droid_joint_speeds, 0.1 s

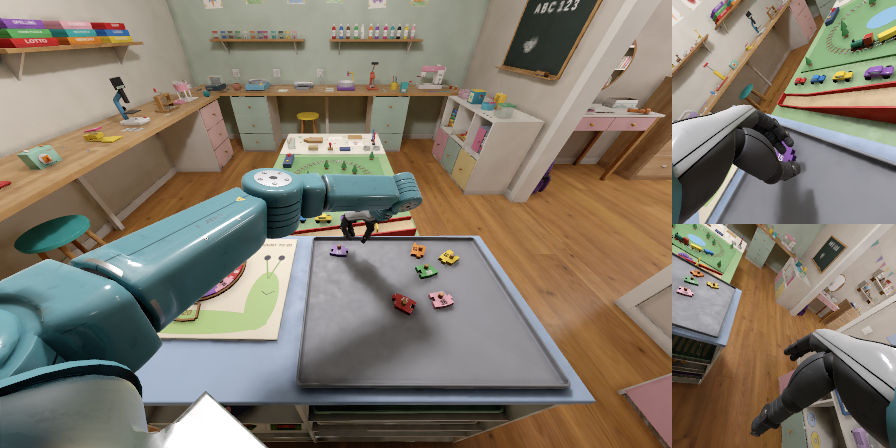R joints 88 122 -43 121 111 -78 8, 311 -480 352, 0 0 -100, 100 0 0, 96, tips 15 -12 123, 21 106 124, 4 106 125. L joints 93 13 -96 54 60 -104 131, 625 222 66, 0 0 -100, 0 -100 0, 23, tips 15 -28 125, 24 -66 126, 6 -66 126. Torso joints 226. Base. Head 29 41. Camera 176 42 529, 66 37 -65, 49 -87 0

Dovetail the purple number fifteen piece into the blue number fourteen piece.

[-0.02, -0.03, 0.00, -0.02, -0.02, 0.01, 0.00, 0.00, 0.000, 0.000, 0.000, 0.000, 0.000, 0.000, 0.000, 0.000, 0.000, -0.01, -0.04, -0.01, -0.08, 0.00, 0.02, -0.04, 0.76, 0.000, 0.000, 0.000, 0.000, 0.000, 0.000, 0.000, 0.000, 0.000, 0.000, -0.094, 0.165, 0.00, 0.00, 0.00]
